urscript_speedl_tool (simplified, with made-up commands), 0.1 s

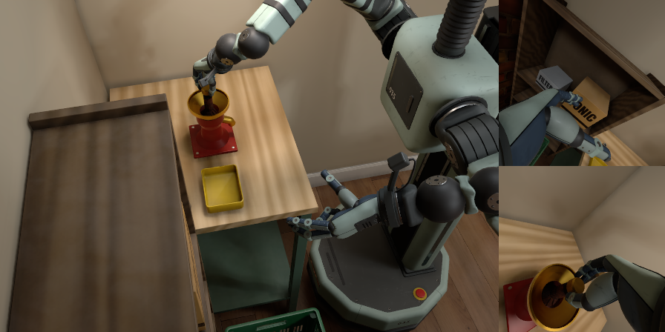R -130 829 919, -1 100 -1, -66 0 75, 26, tips 13 20 105, 20 58 106, 5 59 105, -8 34 56. L 89 636 430, -71 22 67, 58 -35 73, 81, tips 13 11 103, 20 -89 104, 5 -89 105, -9 -33 56. Base. Camera 1833, -1 78 62, 100 2 0

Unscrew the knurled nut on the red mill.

right: speedl(in_tool([0.006, 0.000, -0.003, 0.00, 0.00, -0.09]), a=5)
right: rq_move(181)
right: set_thumb([0.000, 0.000, 0.000])
right: set_index([0.000, 0.010, -0.005])
right: set_middle([0.000, 0.012, 0.000])
right: set_ring([0.000, 0.000, 0.000])
left: speedl(in_tool([0.000, -0.007, 0.001, 0.00, 0.00, 0.00]), a=5)
left: rq_move(0)
left: set_thumb([0.000, 0.000, 0.000])
left: set_index([0.000, 0.000, 0.000])
left: set_middle([0.000, 0.000, 0.000])
left: set_ring([0.000, 0.000, 0.000])
set_base([0.000, 0.000, 0.00])
